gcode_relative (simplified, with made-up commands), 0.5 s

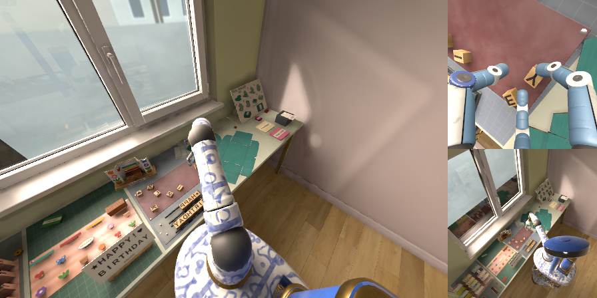R 559 -222 815, 3 44 -90, -7 -90 -44, 43, tips 0 -29 146, 25 15 147, -25 15 146. Base. Head -46 44. Camera -3 92 1536, 50 -52 -69, -72 -69 0

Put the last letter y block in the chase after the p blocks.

G91 G1 X-0.2 Y-0.3 Z-6.7 A0.0 B0.0 C0.0 S42.2
